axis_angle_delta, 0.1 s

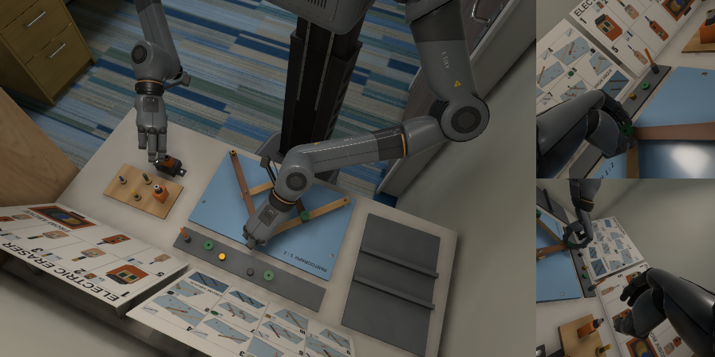R 533 -117 990, 46 11 -88, 58 72 39, 30, tips 17 23 123, 26 70 124, 6 70 124, -13 40 67. L 525 192 877, -1 1 -100, -99 12 1, 15, tips 16 -30 123, 25 -62 124, 6 -63 123, -13 -41 58. Base. Camera 754 354 1696, -40 -25 -88, -57 82 3

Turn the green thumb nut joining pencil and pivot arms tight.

right position: 0.0 0.0 0.0; gripper: 3.1; thumb: 0.0 0.0 0.0; index: 0.0 0.0 0.0; middle: 0.0 0.0 0.0; ring: 0.0 0.0 -0.1
left position: 0.0 0.1 0.0; rotation: -0.04 0.01 -1.00 19.0; gripper: 0.1; thumb: 0.2 -2.0 -0.7; index: -0.1 1.2 -0.4; middle: 0.0 1.0 -0.4; ring: 0.0 0.0 0.0
